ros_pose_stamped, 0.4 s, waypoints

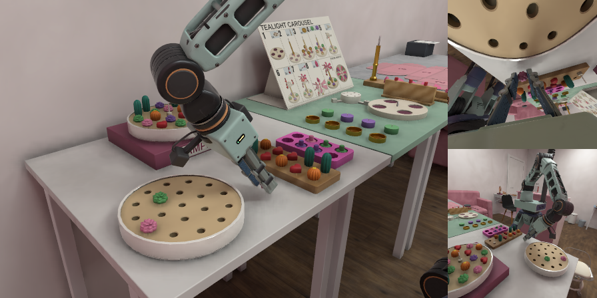R 402 309 43, -5 -59 -81, 100 -8 0, 25. Camera 3 754 377, 68 -60 -41, -67 -74 -2
pose: {position: {x: 0.4017, y: 0.3089, z: 0.0431}, orientation: {x: 0.700, y: 0.643, z: -0.229, w: 0.211}}
gripper: {position: 0.0251}

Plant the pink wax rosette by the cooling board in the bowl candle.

pose: {position: {x: 0.3988, y: 0.3341, z: 0.0658}, orientation: {x: 0.751, y: 0.653, z: -0.075, w: 0.063}}
gripper: {position: 0.0193}
